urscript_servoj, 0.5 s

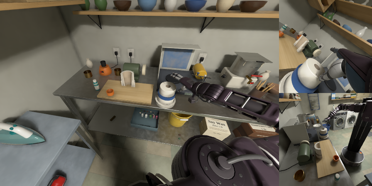R joints 90 128 -105 119 -137 11 -139, 320 -519 186, 51 -13 -85, 82 -21 53, 81, tips 7 22 107, 22 118 85, 3 126 88, -9 36 47, -18 35 43. Torso joints 706. Base. Head -40 43. Camera 109 -58 573, 56 -47 -68, -64 -77 0
servoj([1.5734, 2.2281, -1.8354, 2.0835, -2.3869, 0.1853, -2.4277])
rq_move(0)
set_thumb([0.007, 0.022, 0.107])
set_index([0.022, 0.118, 0.085])
set_middle([0.003, 0.126, 0.088])
set_ring([-0.009, 0.036, 0.047])
set_little([-0.018, 0.035, 0.043])
set_torso([0.706])
set_base([0.000, 0.000, 0.0000])
set_head([-0.6994, 0.7512])

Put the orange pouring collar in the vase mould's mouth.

servoj([1.5801, 2.2254, -1.8370, 2.0863, -2.3900, 0.1943, -2.4267])
set_index([0.022, 0.121, 0.081])
set_little([-0.018, 0.034, 0.044])
set_base([0.091, 0.038, 0.1652])
